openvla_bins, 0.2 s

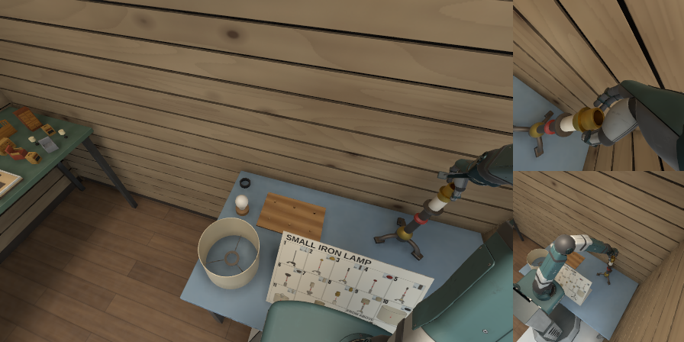R 587 52 718, 19 69 70, 45 -69 57, 52, tips 15 13 124, 24 81 125, 6 81 125. Base. Camera 1693, 0 -63 -78

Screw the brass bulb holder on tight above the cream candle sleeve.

128 128 128 128 128 128 133 128 130 128 128 126 128 128 126 128 128 128 128
